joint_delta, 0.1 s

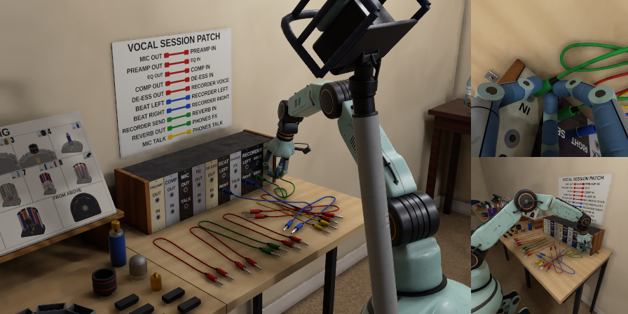R joints 26 34 72 15 51 -137, 592 -252 56, 26 0 -97, -24 97 -7, 11, tips 0 -18 146, 9 8 144, -9 7 145. Torso joints 131. Base. Camera -596 1188 782, 65 -68 -33, -72 -69 0

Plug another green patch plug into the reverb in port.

R502493518513478487501t500499500i500500500m499500500 B500500500
